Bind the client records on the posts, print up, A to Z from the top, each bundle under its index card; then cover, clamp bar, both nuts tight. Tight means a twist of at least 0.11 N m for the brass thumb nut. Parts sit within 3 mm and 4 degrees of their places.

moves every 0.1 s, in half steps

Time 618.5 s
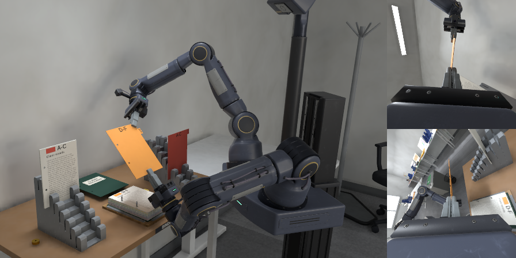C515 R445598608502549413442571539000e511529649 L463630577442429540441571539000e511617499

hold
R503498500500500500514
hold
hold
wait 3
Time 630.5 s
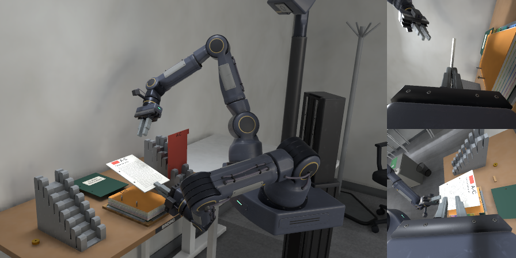C515 R453610615482573434422530555018e528521652 L470649587420475554479597514003e510611497

R523544489527496527500 L519554538479500470500
R521542491526496526500 L523560543479502470500
R517534493521498522500 L519550538483502476500
R511522495514500515500 L515534528490500483500
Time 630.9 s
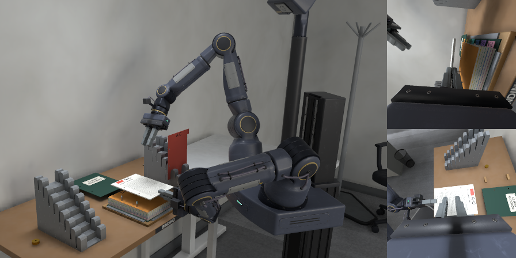C515 R457618613470579446417507556018e533520652 L473660594417499556499600500003e508611503

R508510496507500507500 L510518514
R504502498 L505504503498500499500
L501498498
hold
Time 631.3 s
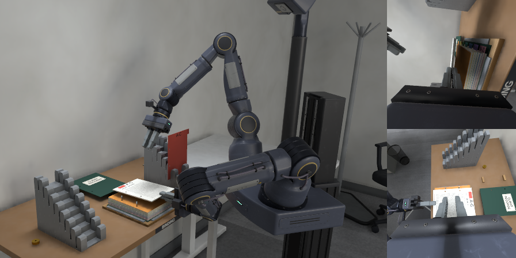C515 R458620612466580450417500556018e534520652 L474663597417505556504600497003e507611505

hold
hold
R505484521495500504496 L499498492
R509472546490500507500 L493498485
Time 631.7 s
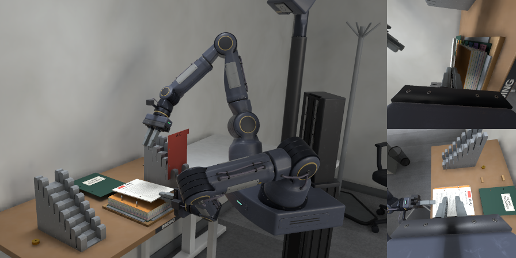C515 R458618616465578448417500556018e535519653 L474663596417505556504600497003e507611505

R519464570486500510500 L490498483
R528466584484500508506 L490498483500498500500
R541476591489500505500 L492498484
R552488589496500502500 L495500489
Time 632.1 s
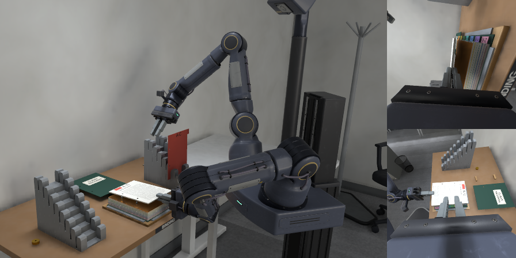C515 R465613634461571442417501556014e544518656 L471663593417506555505600497003e508609502

R561494587499500502500 L497500493
R563498587 L501502496
R563500587 L501504498
R562500586 L501508498
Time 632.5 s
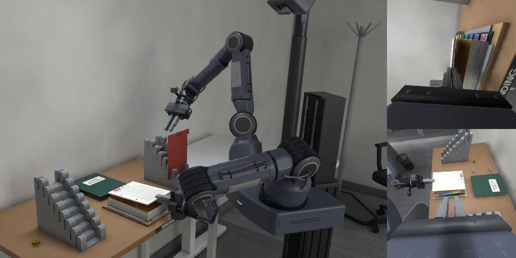C515 R478612653460571441417501556014e549518655 L471664592417506555505600497003e508610502

R563500587 L501510498
R565500588 L503510500
R562500586 L503506500
R560500585
